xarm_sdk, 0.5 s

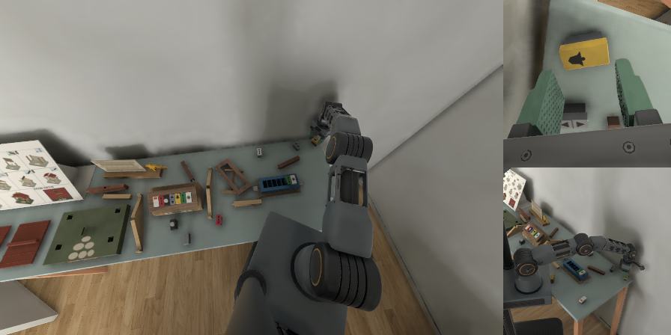R 676 104 64, -1 0 -100, -51 -86 0, 50. Base. Head 24 61. Camera 0 193 775, 45 20 -87, 40 -92 0
arm.set_servo_cartesian([676.0, 104.3, 64.4, 179.8, 0.2, -30.8])
arm.set_gripper_position(449)
base.move(0.0, 0.0, 0.0)
head.move(23.6, 60.6)

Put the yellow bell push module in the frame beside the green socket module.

arm.set_servo_cartesian([677.4, 103.2, 46.2, 179.6, 0.3, -31.0])
base.move(0.1, 0.0, 0.0)
